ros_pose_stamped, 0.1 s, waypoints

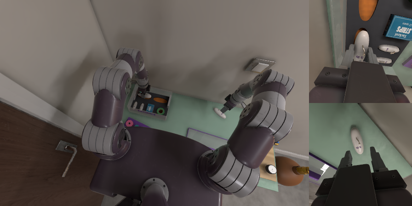R 484 -345 865, 1 0 -100, 80 -61 1, 51. L 472 213 829, 0 0 -100, -100 2 0, 35. Base. Camera 4 15 1716, 42 11 -90, 25 -97 0
right_pose: {position: {x: 0.4841, y: -0.3452, z: 0.8653}, orientation: {x: 0.896, y: 0.444, z: 0.002, w: 0.002}}
right_gripper: {position: 0.0511}
left_pose: {position: {x: 0.4717, y: 0.2129, z: 0.8286}, orientation: {x: 0.700, y: -0.714, z: -0.002, w: 0.001}}
left_gripper: {position: 0.0347}
base: {forward: 0.0000, left: 0.0000, turn_left: 0.000}

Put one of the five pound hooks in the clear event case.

right_pose: {position: {x: 0.4841, y: -0.3452, z: 0.8659}, orientation: {x: 0.897, y: 0.443, z: 0.003, w: 0.004}}
left_pose: {position: {x: 0.4718, y: 0.2131, z: 0.8276}, orientation: {x: 0.697, y: -0.717, z: 0.000, w: -0.001}}
left_gripper: {position: 0.0000}
base: {forward: -0.0001, left: 0.0000, turn_left: 0.000}
